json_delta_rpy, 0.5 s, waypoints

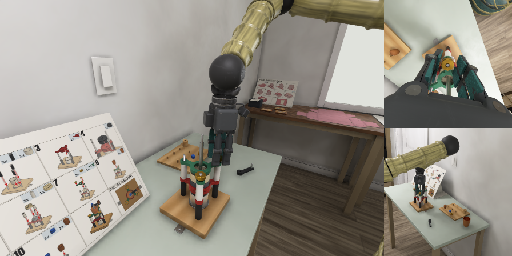R 689 -208 171, 0 0 -100, -16 99 0, 35. Base. Camera 769 244 423, 0 -94 -35, -100 -1 3

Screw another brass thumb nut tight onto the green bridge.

{"arm": {"position": {"x": 0.0, "y": -0.7, "z": -0.4}, "rotation": {"roll": 0.1, "pitch": 0.1, "yaw": -4.1}, "grip": 0.18}, "base": {"forward": -0.5, "left": 0.0, "turn_left": 0.0}}
